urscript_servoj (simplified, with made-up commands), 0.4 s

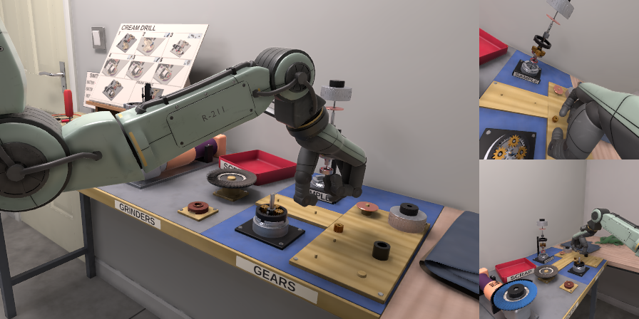R joints 33 9 103 2 -75 -2, 559 -285 58, 0 0 -100, 86 -52 0, 15, tips 22 33 128, 23 80 130, 7 52 89, -13 49 80. Torso joints 746. Base. Camera -44 -458 324, 83 48 -30, 51 -86 5
servoj([0.5818, 0.1645, 1.7900, 0.0279, -1.3097, -0.0349])
rq_move(223)
set_thumb([0.022, 0.033, 0.128])
set_index([0.023, 0.080, 0.130])
set_middle([0.007, 0.052, 0.089])
set_ring([-0.013, 0.049, 0.080])
set_torso([0.746])
set_base([0.000, 0.000, 0.0000])

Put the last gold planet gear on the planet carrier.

servoj([0.5408, 0.2297, 1.6904, -0.1635, -1.2975, 0.2616])
set_thumb([0.022, 0.032, 0.129])
